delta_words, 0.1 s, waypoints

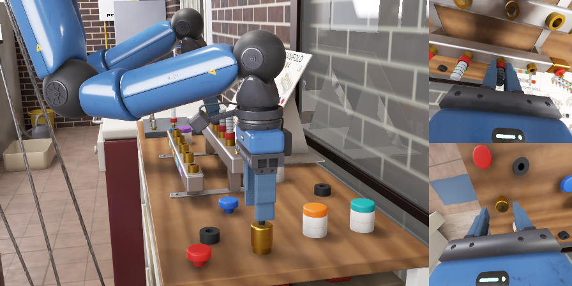R 61 282 712, 0 100 0, -18 0 98, 52. L -4 236 1171, 26 96 5, -18 0 98, 20. Base. Camera 1261, -1 25 97, 100 2 0

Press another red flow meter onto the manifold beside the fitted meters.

R right 0 tipaway 0 L left 1 down 9 tipaway 0 close 20 B500500500
